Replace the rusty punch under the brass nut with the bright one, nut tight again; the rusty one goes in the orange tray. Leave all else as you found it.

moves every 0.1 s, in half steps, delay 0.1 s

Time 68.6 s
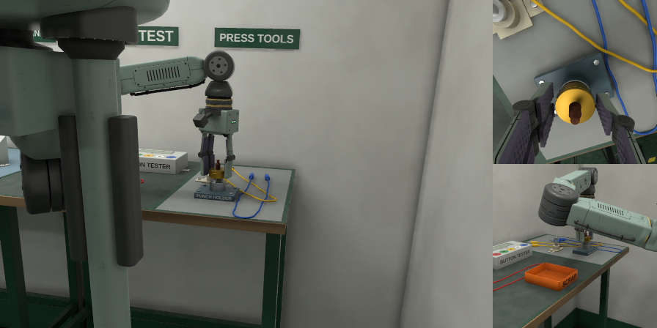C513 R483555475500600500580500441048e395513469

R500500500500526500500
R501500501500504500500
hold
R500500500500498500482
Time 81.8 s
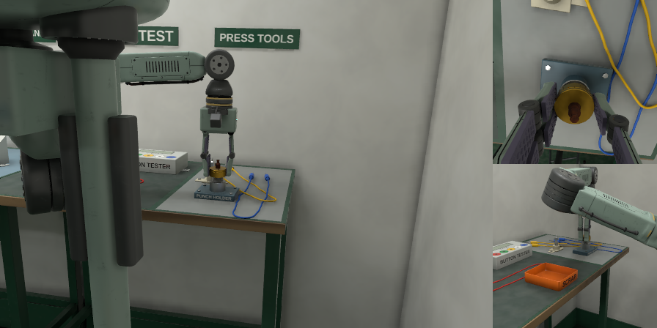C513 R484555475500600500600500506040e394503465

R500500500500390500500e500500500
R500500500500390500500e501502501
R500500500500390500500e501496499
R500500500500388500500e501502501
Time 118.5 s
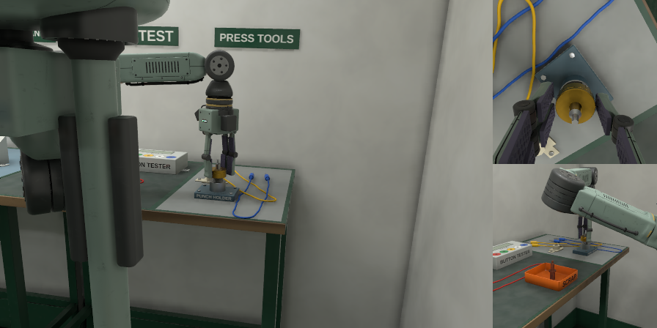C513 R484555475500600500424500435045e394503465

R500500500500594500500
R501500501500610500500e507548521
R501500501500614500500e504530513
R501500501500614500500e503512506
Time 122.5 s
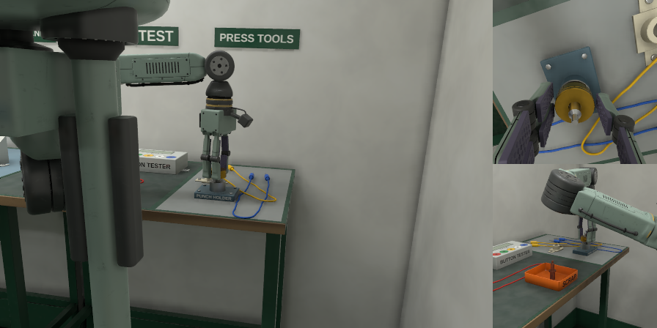C513 R484555475500600500536500593048e394504465

R500500500500382500500e500500500
R499500501501386501500e499498499
R500500500500386500500e500506503
R500500500500382500500e500496497
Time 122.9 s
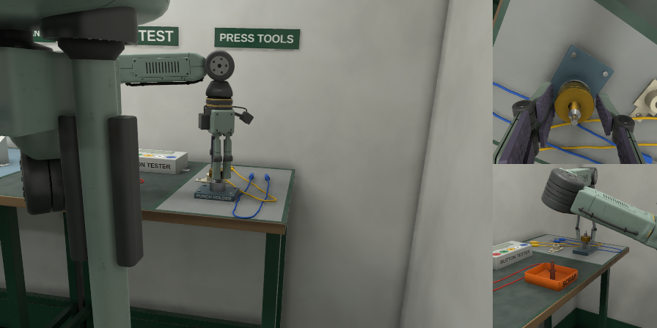C513 R483555475500600500455500589048e394503465

R500500500500384500500e500498500
R500500500500382500500e499504501
R500500500500382500500e501502501
R500500500500382500500e500500500
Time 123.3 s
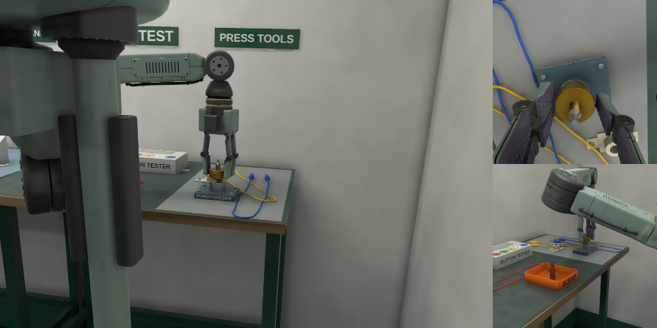C513 R484555475500600500403500526048e394503465

R500500500500386500500e501496499
R500500500500384500500e500506503
R500500500500392500500e501498499
R500500500500428500500
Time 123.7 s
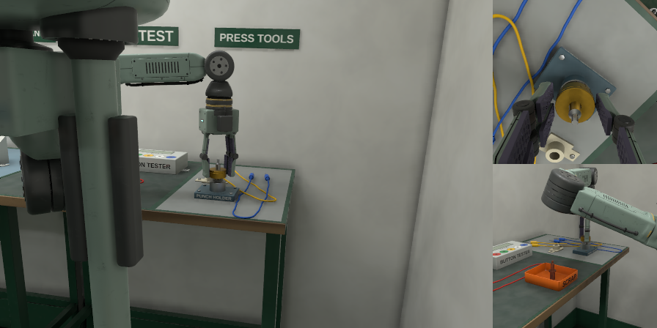C513 R484555475500600500421500439048e394503465

hold
R500500500500496500500
hold
hold
R500500500500512500482
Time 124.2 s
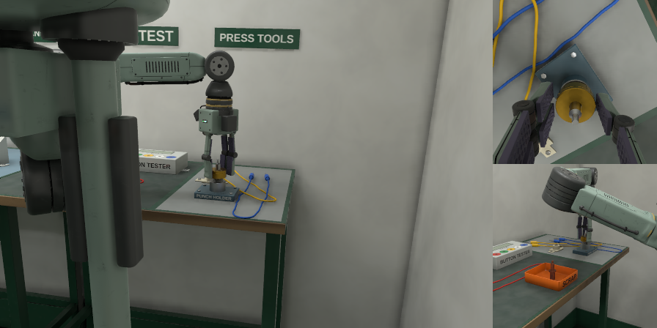C513 R483555475500600500429500430048e394502464

R500500500500528500500
R500500500500564500500
R500500500500594500500
R501500501500612500500e506550523
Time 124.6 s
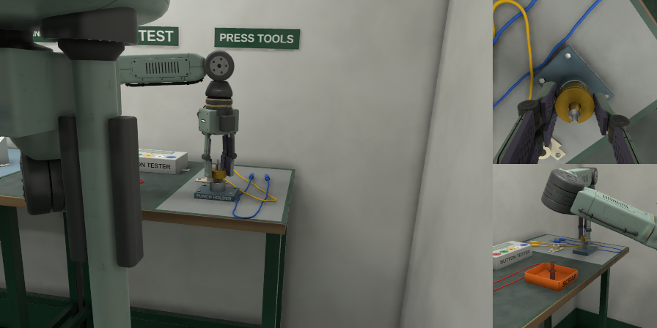C513 R483555475500600500411500455041e394507466

R501500499500616500500
R501500499500614500500e503514506
R501500499500616500500e500500500
R500500500500614500500e497494497
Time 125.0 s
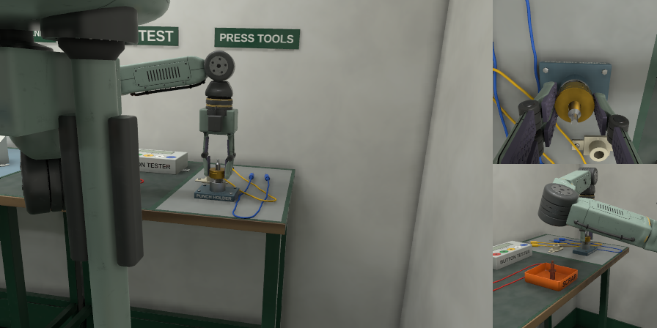C513 R484555475500600500406500535040e395512469

R500500500500614500500
R500500500500614500500e500500500
R500500500500616500500e500502500
R500500500500614500500e499490496
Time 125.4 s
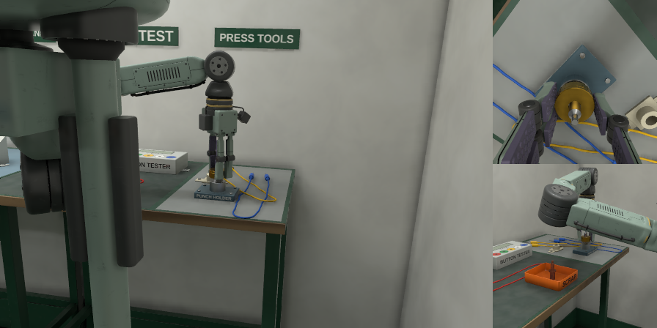C513 R484555475500600500462500593040e395512469

R500500500500614500500
R500500500500614500500e499494499
R499500501500614500500
R499500501500616500500e499498499
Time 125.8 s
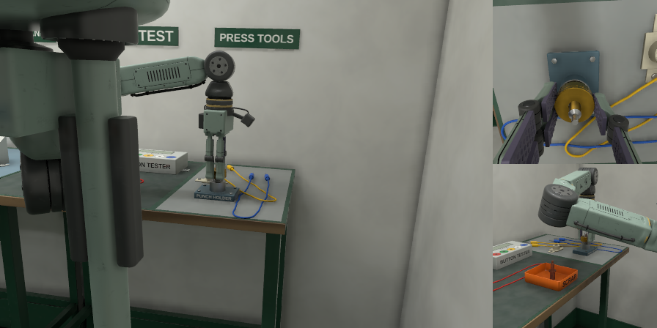C513 R484555475500600500532500595040e395513469

R499500501500616500500e500502500
R499500501500614500500e499492496
R499500501500612500500e499498499
R500500503500614500500e499496499
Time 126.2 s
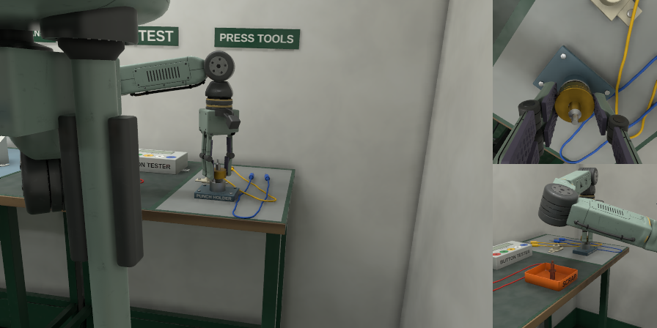C513 R484555475500600500591500541040e395513469

R500500503500616500500e500498500
R500500503500616500500e501494499
R500500503500616500500e500500500
R500500503501614499500
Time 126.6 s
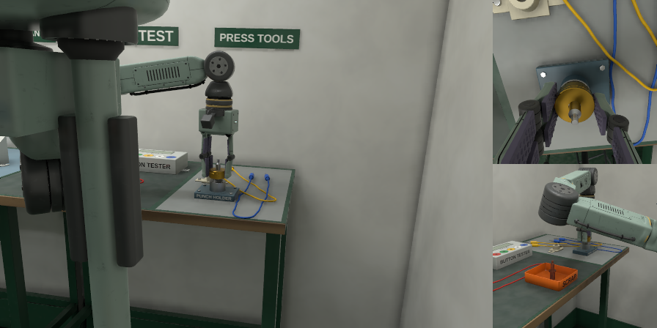C513 R483555475500600499588500452040e395512469

R500500503501608499500
R501500501501584499500
R501500501500552500510
R501500501500508500508
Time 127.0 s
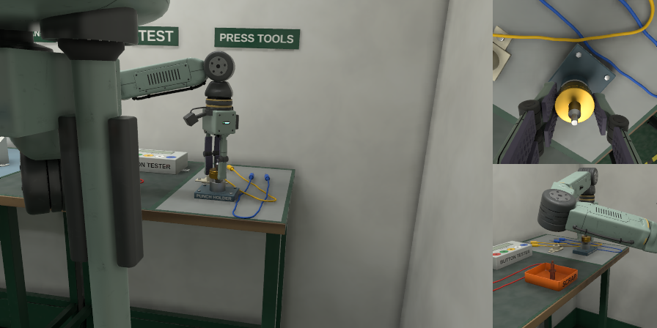C513 R483555475500600500542500409040e396517470

R501500501500470500500
R500500500501430499500e491470489
R500500500501406499500
R500500500500394500500
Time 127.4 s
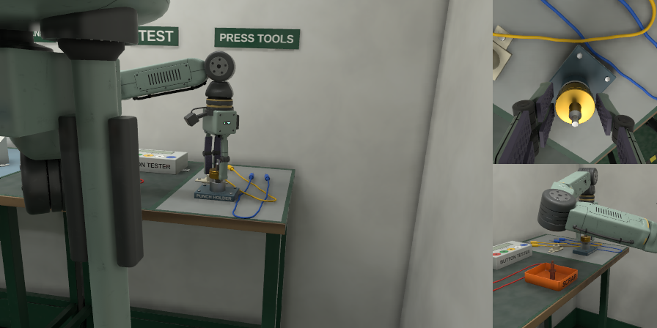C513 R483555475500600500564500423048e395513469

R500500500500394500500
R500500500500394500500
R500500500500392500500
R500500500500392500500e497478489
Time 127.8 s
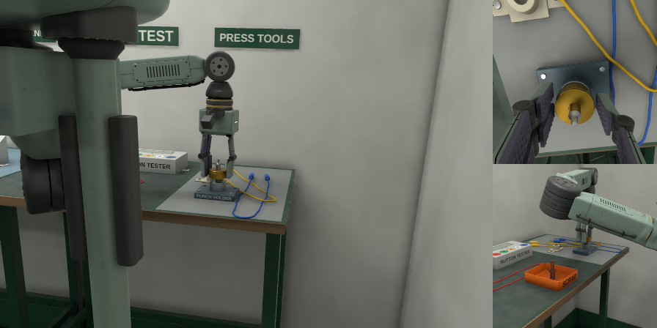C513 R483556475500600500598500479048e395507467

R500500500500392500500e497484492
R500500500500394497500e497504500
R500498500501392499500e499498499
R500500500500394500500e500506503
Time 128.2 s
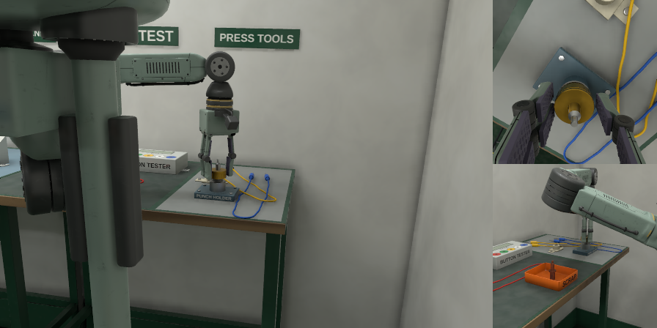C513 R484556475500600500584500554048e394503465

R500500500500394500500e500494497
R500500500500392500500e500506503
R499500501500392500500e500496497
R500500500500392500500e500506503
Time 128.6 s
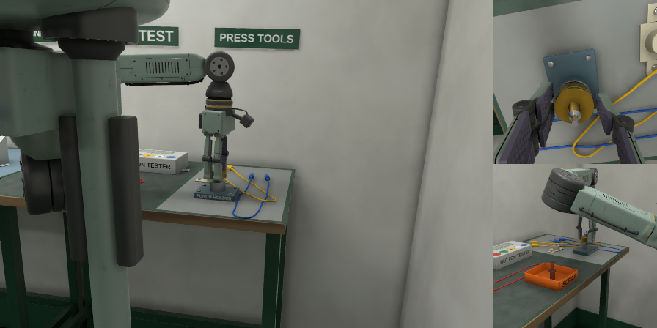C513 R484555475500600500515500599048e394504465

R500500500500390500500e500494497
R500500500500394500500e500504503
R500500500500394500500e501496499
R500500500500394500500e500506503
